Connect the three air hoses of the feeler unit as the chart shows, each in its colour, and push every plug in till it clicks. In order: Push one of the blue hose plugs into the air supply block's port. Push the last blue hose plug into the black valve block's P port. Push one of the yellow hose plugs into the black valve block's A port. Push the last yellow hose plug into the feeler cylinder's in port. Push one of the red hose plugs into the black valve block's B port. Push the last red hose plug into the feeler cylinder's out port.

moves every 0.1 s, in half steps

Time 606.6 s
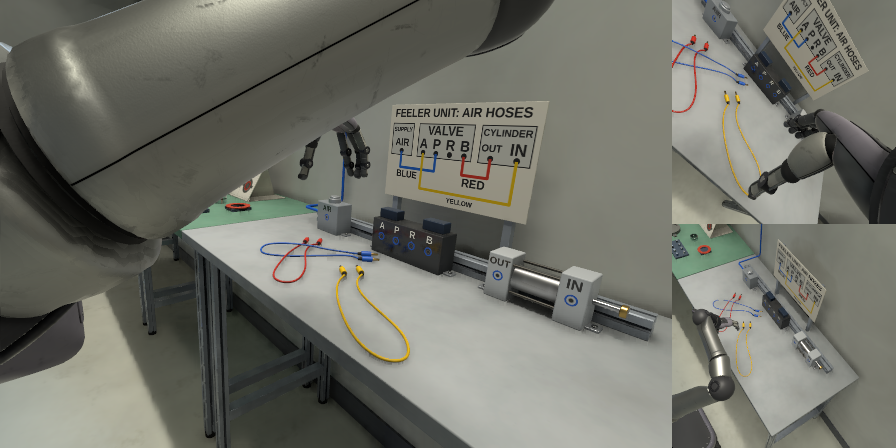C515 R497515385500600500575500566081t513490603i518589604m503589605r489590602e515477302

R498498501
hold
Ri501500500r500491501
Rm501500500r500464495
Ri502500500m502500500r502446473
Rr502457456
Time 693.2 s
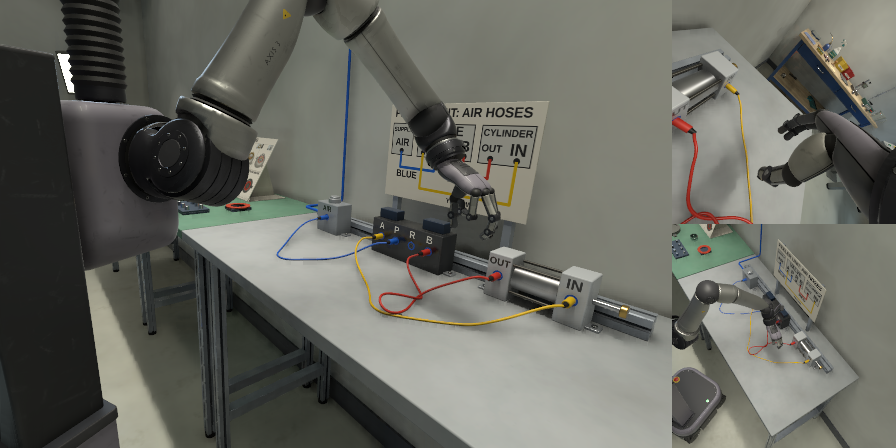C515 R556536394507600504553500415055t513506604i520573606m505573605r492534555e484451382

hold
R490490493t500499500
hold
hold
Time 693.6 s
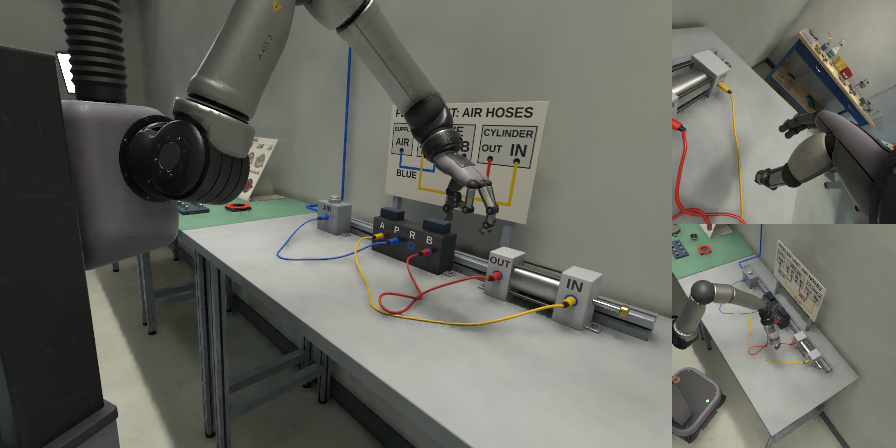C515 R554533392506600504553500415060t513503604i520575606m505576605r492534555e482449380

hold
hold
hold
hold
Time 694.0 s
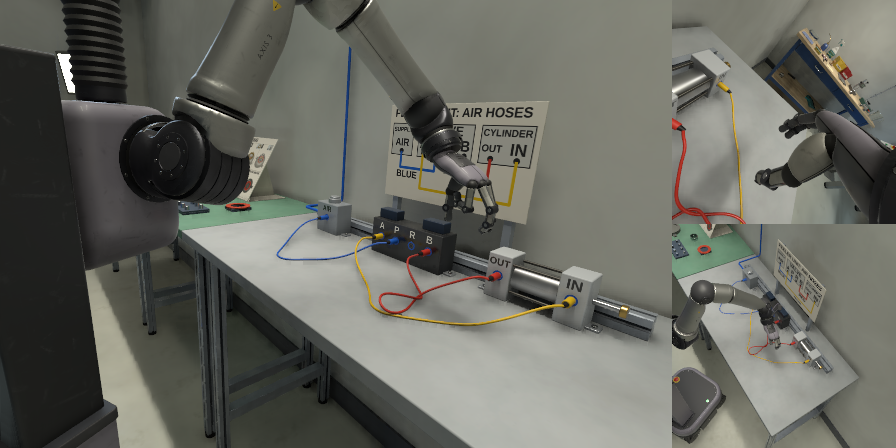C515 R554533392506600504553500415060t513503604i520575606m505576605r492534555e482449380

hold
hold
hold
hold
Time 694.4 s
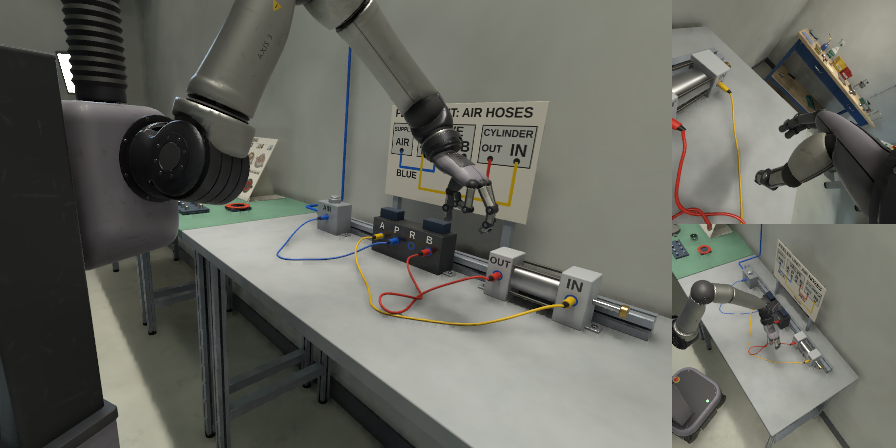C515 R554533392506600504553500415060t513503604i520575606m505576605r492534555e482449380

done
